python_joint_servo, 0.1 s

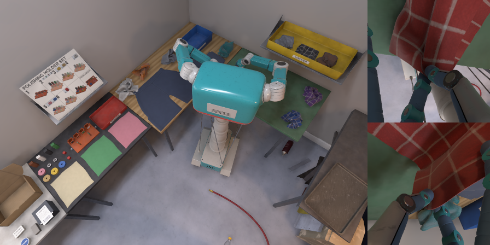R joints 67 20 -84 68 64 -41 7, 545 12 905, 33 39 -86, 37 78 50, 0, tips 0 -2 124, 75 0 122, 0 9 126, -75 0 122. L joints 68 48 -100 119 -121 50 44, 328 135 900, 4 -24 -97, 65 -73 21, 0, tips 0 3 124, 83 0 119, 0 -5 127, -83 0 119. Torso joints 579. Base. Camera -792 -85 2350, 40 22 -89, 35 -93 -8
right.servo_j([1.177, 0.348, -1.462, 1.191, 1.123, -0.721, 0.120])
right.gripper.move(0.000)
right.move_thumb(0.000, -0.002, 0.124)
right.move_index(0.075, 0.000, 0.122)
right.move_middle(0.000, 0.009, 0.126)
right.move_ring(-0.075, 0.000, 0.122)
left.servo_j([1.193, 0.839, -1.741, 2.073, -2.111, 0.878, 0.773])
left.gripper.move(0.000)
left.move_thumb(0.000, 0.003, 0.124)
left.move_index(0.083, 0.000, 0.119)
left.move_middle(0.000, -0.005, 0.127)
left.move_ring(-0.083, 0.000, 0.119)
torso.move(0.579)
base.move(0.000, 0.000, 0.000)

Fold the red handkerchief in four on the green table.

right.servo_j([1.157, 0.391, -1.469, 1.236, 1.138, -0.709, 0.126])
right.move_thumb(0.000, 0.012, 0.115)
right.move_middle(0.000, -0.015, 0.111)
left.servo_j([1.181, 0.806, -1.760, 2.071, -2.180, 0.848, 0.762])
left.move_thumb(0.000, -0.011, 0.115)
left.move_index(0.085, 0.000, 0.117)
left.move_middle(0.000, 0.020, 0.114)
left.move_ring(-0.084, 0.000, 0.117)
